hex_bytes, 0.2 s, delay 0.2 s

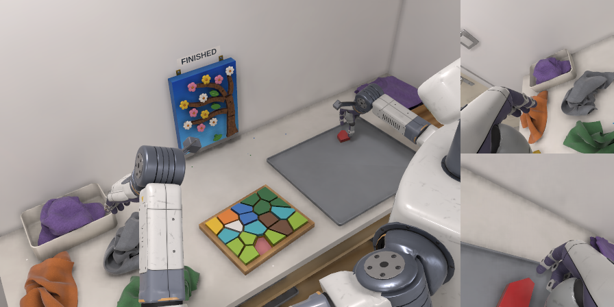R 388 981 1322, 0 100 0, -18 0 98, 41, tips 15 8 124, 15 85 125, 7 43 74, -10 40 66, -22 39 59. L -213 670 626, 0 100 0, 79 0 -61, 96, tips 15 12 123, 21 -106 124, 4 -106 125, -12 -107 122, -28 -104 102. Base. Camera 1028, -3 63 77, 100 5 0

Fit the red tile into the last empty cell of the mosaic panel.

8018018668007FF7E393D800800800800800800800800800800800800800800800800800800800800800000800800800800800800800800800800800800800800800800800800
